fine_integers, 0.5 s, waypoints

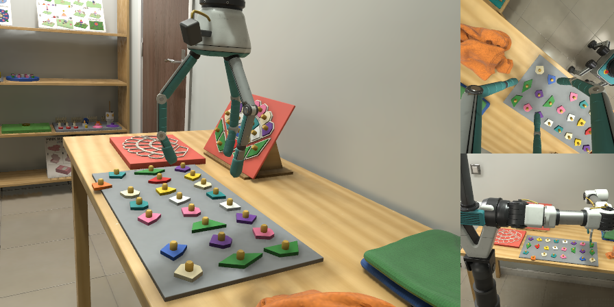R 459 -608 965, -1 1 -100, -11 99 1, 99, tips 0 -55 200, 49 28 200, -49 28 200. Base. Camera 193 -1096 1125, 50 82 -26, 86 -50 6
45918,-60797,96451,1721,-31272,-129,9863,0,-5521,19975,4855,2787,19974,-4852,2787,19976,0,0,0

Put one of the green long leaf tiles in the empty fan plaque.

51327,-62237,85456,2625,-31320,66,5640,0,-3175,19978,2835,1643,19976,-2835,1642,19977,12,13,2
